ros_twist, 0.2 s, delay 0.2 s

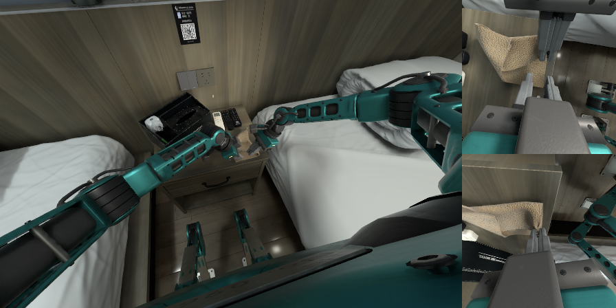R 464 -207 50, 5 47 -88, -97 -19 -15, 4. L 467 -147 53, 14 -47 -87, -99 -2 -15, 25. Camera 110 -19 591, 55 -15 -82, -26 -96 0

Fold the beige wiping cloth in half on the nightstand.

right_twist: {linear: {x: 0.000, y: 0.000, z: 0.000}, angular: {x: 0.00, y: 0.00, z: 0.00}}
right_gripper: {position: 0.005}
left_twist: {linear: {x: -0.006, y: 0.000, z: -0.060}, angular: {x: -0.01, y: 0.01, z: 0.27}}
left_gripper: {position: 0.025}
